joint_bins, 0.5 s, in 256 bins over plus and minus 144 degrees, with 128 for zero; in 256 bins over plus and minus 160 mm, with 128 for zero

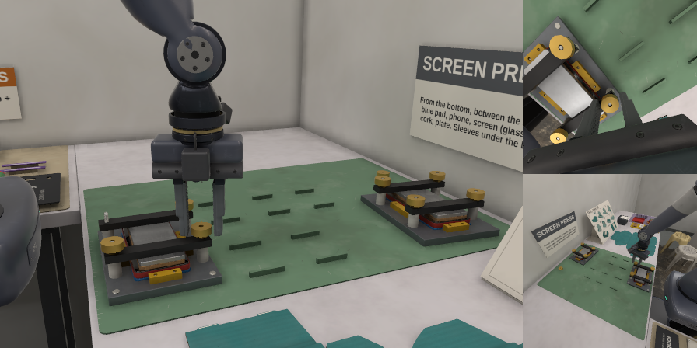R joints 15 32 114 0 34 -84, 381 -83 63, 0 0 -100, 93 -36 0, 33. Torso joints 523. Base. Camera 236 -635 320, 37 88 -31, 92 -38 1

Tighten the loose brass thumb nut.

128 128 128 128 128 72 78 128 128 128 128
